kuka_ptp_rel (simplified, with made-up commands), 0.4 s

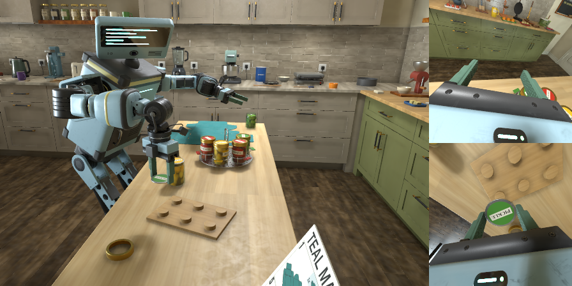R joints 131 60 -106 72 98 -89 -64, 560 -496 146, 0 0 -100, 96 -27 0, 65. L joints 109 65 -83 130 15 -67 -99, 589 278 251, 96 2 -27, 2 -100 0, 94. Torso joints 405. Base. Camera 1028 -1243 553, -35 88 -32, 93 37 1

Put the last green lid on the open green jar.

R: PTP_REL {A1 0.03, A2 -0.24, A3 0.01, A4 0.03, A5 -0.02, A6 -0.08, A7 0.26}
R: GRIP(61.0)
L: PTP_REL {A1 -0.10, A2 0.21, A3 -0.02, A4 -0.17, A5 -0.02, A6 0.40, A7 0.03}
SET_base({forward 1.1, left 4.6, turn_left 0.82})
